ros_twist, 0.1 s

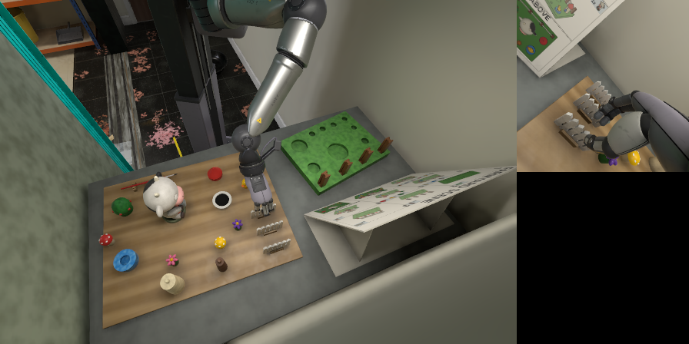R 280 -568 87, 1 0 -100, 48 -88 0, 24, tips 13 22 104, 20 58 105, 5 58 105, -8 34 55. Base. Camera 308 -852 702, -8 53 -84, 99 17 1

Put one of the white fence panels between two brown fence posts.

twist: {linear: {x: 0.005, y: 0.004, z: -0.118}, angular: {x: -0.02, y: 0.03, z: -0.04}}
gripper: {position: 0.024}
thumb: {thumb_x: 0.000, thumb_y: 0.000, thumb_z: 0.000}
index: {index_x: 0.000, index_y: 0.000, index_z: 0.000}
middle: {middle_x: 0.000, middle_y: 0.000, middle_z: 0.000}
ring: {ring_x: 0.000, ring_y: 0.000, ring_z: 0.000}
cmd_vel: {linear: {x: 0.000, y: 0.000}, angular: {z: 0.00}}
